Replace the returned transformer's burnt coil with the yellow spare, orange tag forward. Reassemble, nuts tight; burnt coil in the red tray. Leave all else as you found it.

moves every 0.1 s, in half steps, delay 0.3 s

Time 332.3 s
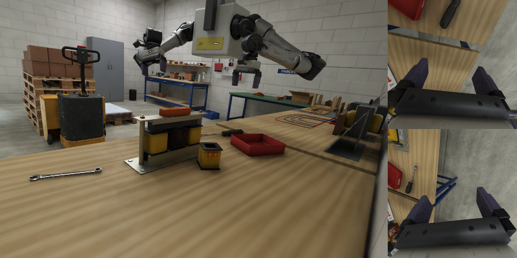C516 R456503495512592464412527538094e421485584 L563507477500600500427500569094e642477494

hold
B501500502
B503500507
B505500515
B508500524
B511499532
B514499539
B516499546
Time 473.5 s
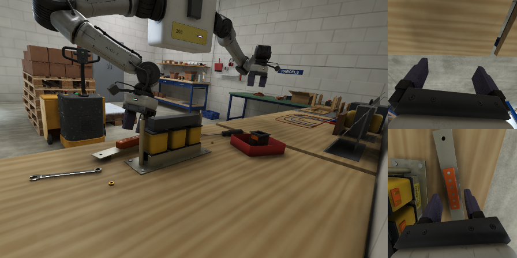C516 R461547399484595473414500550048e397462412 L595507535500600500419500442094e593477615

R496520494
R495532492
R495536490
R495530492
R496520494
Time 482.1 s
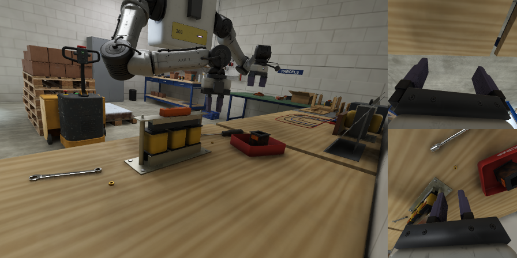C516 R525531424501600497600499505026e443495422 L595507535500600500419500442094e593477615

R504562502
R500540500
R500520500
hold
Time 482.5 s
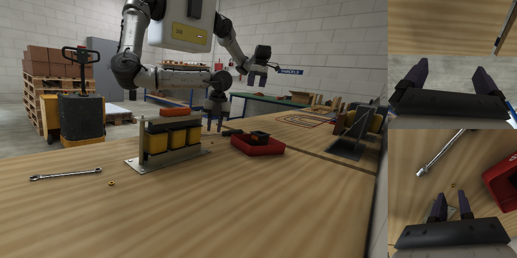C516 R528550428499600501599501488026e446503430 L595507535500600500419500442094e593477615

hold
hold
hold
R500512498
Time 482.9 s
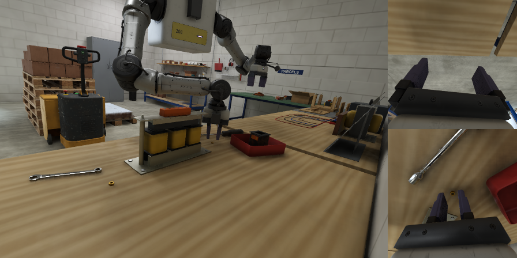C516 R528556428500600501599500489026e447504432 L595507535500600500419500442094e593477615

R500524498498496500500
R500528500
R500522500
R500514500
hold
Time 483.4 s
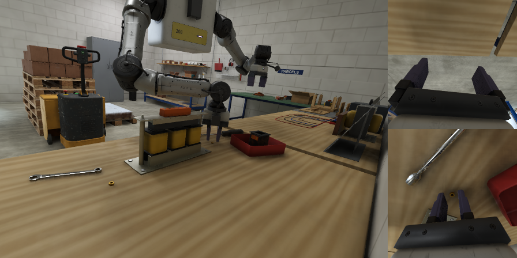C516 R528558427500600500599500490026e447504432 L595507535500600500419500442094e593477615

hold
R500500500500500500474
hold
hold
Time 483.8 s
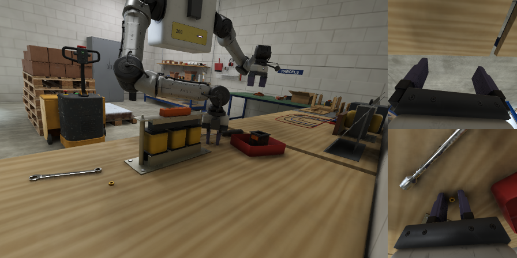C516 R528561428500600500600500491026e447505433 L595507535500600500419500442094e593477615

hold
hold
hold
hold
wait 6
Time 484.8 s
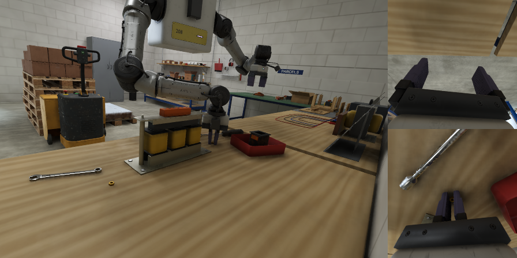C516 R528561427500600500600500491010e447505433 L595507535500600500419500442094e593477615

hold
R500486500
R500466500e497490486
R500438498e496484478
R500420498500496500500e496480474
R498418498500472498500e494472468
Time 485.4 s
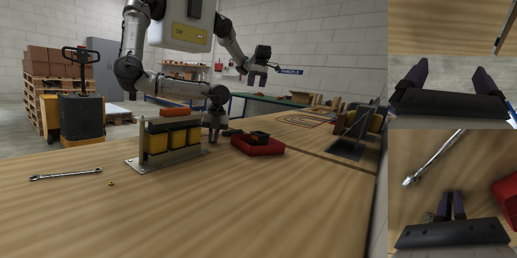C516 R528559428500600500600500491009e447505433 L595507535500600500419500442094e593477615

R498428496496444496500e491464459
R498442494490418493500
R499452492487402491500
R498456494483394491500
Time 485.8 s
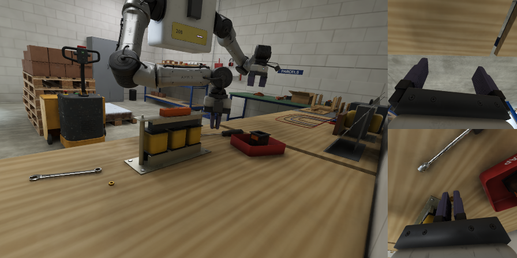C516 R528544427502600499600499504009e446500427 L595507535500600500419500442094e593477615

R499458492478392492500
R499458490474394494500
R497458490472394498500e483442457
R495458490470394502500e487438459
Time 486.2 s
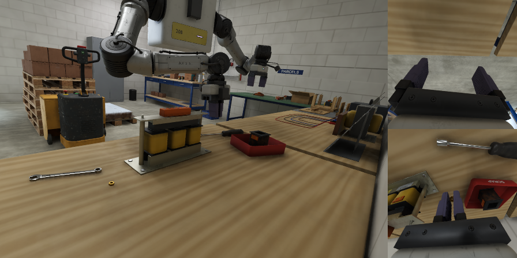C516 R528533426511599492573498568009e442491418 L595507535500600500419500442094e593477615

R493458485470394506500e489438463
R491460483471394512500e490438465
R487464483473396518500e494436468
R483468479476396522500
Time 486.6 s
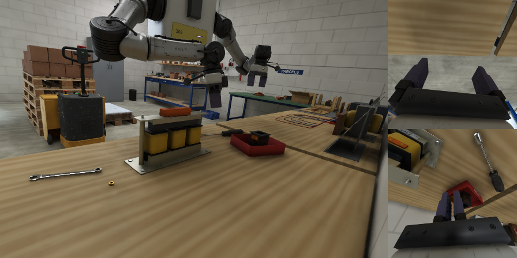C516 R527525424521596484505515599009e439480409 L595507535500600500419500442094e593477615

R480474476480396525500
R474482472484394529500
R472490470488394529500
R472498468494394530500
